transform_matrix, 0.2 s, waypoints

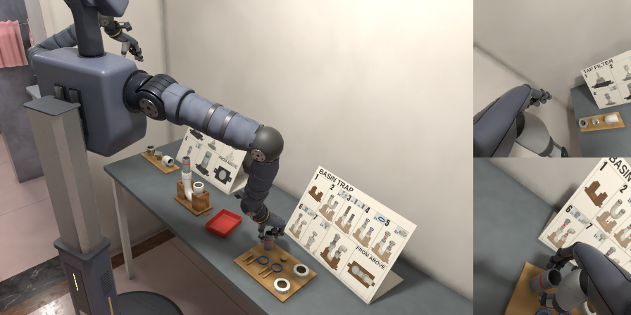R 286 -510 69, 0 0 -100, 89 -47 0, 40, tips 15 18 125, 23 73 125, 6 73 126, -10 40 66, -21 39 60. L 484 272 546, 0 0 -100, -100 0 0, 96, tips 15 12 123, 21 -106 124, 4 -106 125, -13 -107 122, -28 -104 102. Base. Camera -703 -885 1001, 77 41 -50, 48 -87 3
right matrix: 0.465 0.885 -0.001 0.286 0.885 -0.465 0.002 -0.510 0.001 -0.002 -1.000 0.069; gripper: 0.040; thumb: 0.015 0.018 0.125; index: 0.023 0.073 0.125; middle: 0.006 0.073 0.126; ring: -0.010 0.040 0.066; little: -0.021 0.039 0.060
left matrix: 0.000 -1.000 0.000 0.484 -1.000 0.000 0.000 0.272 0.000 0.000 -1.000 0.546; gripper: 0.096; thumb: 0.015 0.012 0.123; index: 0.021 -0.106 0.124; middle: 0.004 -0.106 0.125; ring: -0.013 -0.107 0.122; little: -0.028 -0.104 0.102
base: 0.000 0.000 0.000

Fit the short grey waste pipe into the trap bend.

right matrix: 0.466 0.885 -0.001 0.286 0.885 -0.466 0.001 -0.510 0.001 -0.002 -1.000 0.067; gripper: 0.031; thumb: 0.015 0.023 0.125; index: 0.023 0.068 0.125; middle: 0.006 0.068 0.126; ring: -0.010 0.040 0.065
left matrix: 0.000 -1.000 -0.001 0.484 -1.000 0.000 0.000 0.272 0.000 0.001 -1.000 0.546
